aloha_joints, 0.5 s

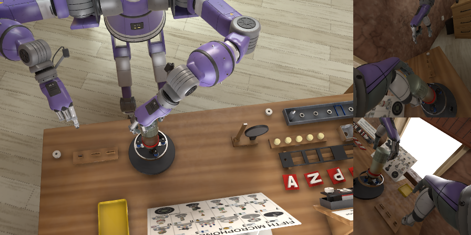R joints 148 85 -108 132 74 -54 35, 467 -251 242, 21 7 -98, 92 32 22, 51, tips 15 2 124, 15 91 126, 6 44 74, -10 41 66. L joints 128 29 -86 87 108 -63 -17, 540 -12 254, 0 0 -100, -27 96 0, 65, tips 16 -7 124, 24 -86 126, 7 -87 125, -10 -40 66. Torso joints 408. Base. Camera 988 -22 1147, -45 10 -89, 17 99 3
[2.231, 0.509, -1.507, 1.513, 1.894, -1.103, -0.304, 0.68, 0.016, -0.007, 0.124, 0.024, -0.086, 0.126, 0.007, -0.087, 0.125, -0.010, -0.040, 0.066, 2.590, 1.491, -1.890, 2.309, 1.284, -0.946, 0.610, 0.53, 0.015, 0.002, 0.124, 0.015, 0.091, 0.126, 0.006, 0.044, 0.074, -0.010, 0.041, 0.066, 0.408, 0.000, 0.000, 0.000]

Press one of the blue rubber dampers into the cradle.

[2.429, 0.587, -1.607, 1.681, 1.733, -1.079, 0.268, 0.68, 0.016, -0.007, 0.124, 0.024, -0.087, 0.125, 0.007, -0.087, 0.125, -0.010, -0.041, 0.065, 2.593, 1.491, -1.888, 2.307, 1.288, -0.948, 0.607, 0.53, 0.015, 0.002, 0.124, 0.015, 0.092, 0.125, 0.006, 0.044, 0.074, -0.010, 0.041, 0.065, 0.407, 0.000, 0.000, 0.000]
